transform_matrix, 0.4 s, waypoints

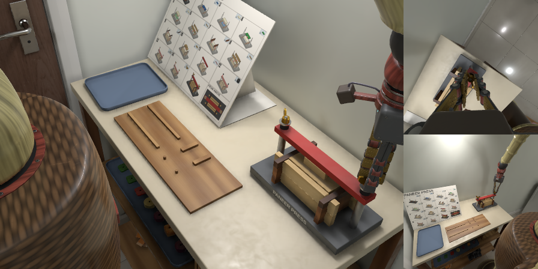R 642 -151 164, 1 0 -100, -71 -70 -1, 16. Camera 140 -510 732, 32 69 -66, 91 -42 0
matrix: 0.702 -0.712 0.011 0.642 -0.712 -0.702 0.000 -0.151 0.008 -0.008 -1.000 0.164; gripper: 0.016

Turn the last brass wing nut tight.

matrix: -0.141 -0.990 0.007 0.640 -0.990 0.141 0.008 -0.150 -0.008 -0.005 -1.000 0.165; gripper: 0.010
